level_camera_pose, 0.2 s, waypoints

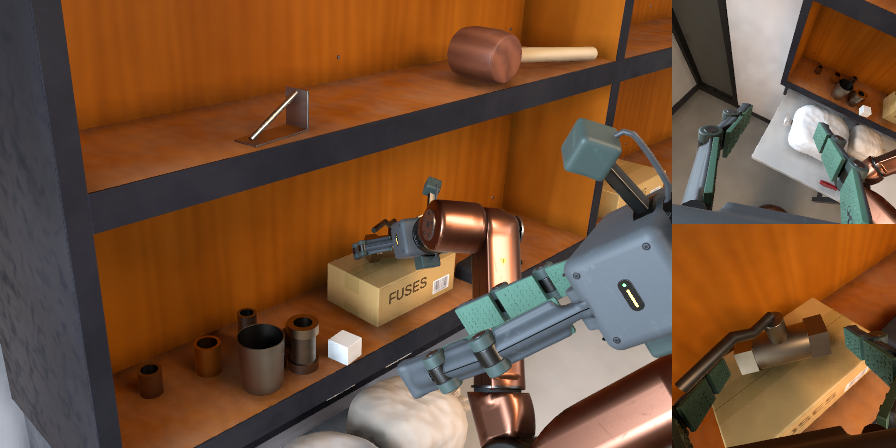R 114 566 1182, -23 53 82, 96 -1 27, 138. L 90 286 442, -64 64 43, 56 0 83, 83. Camera 667, 0 40 92, 100 -1 0
R529641546477553582596499527138 L523572361436564543556500583083

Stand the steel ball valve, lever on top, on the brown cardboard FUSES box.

R531638536478553582596499526138 L523572360436564543556500583083
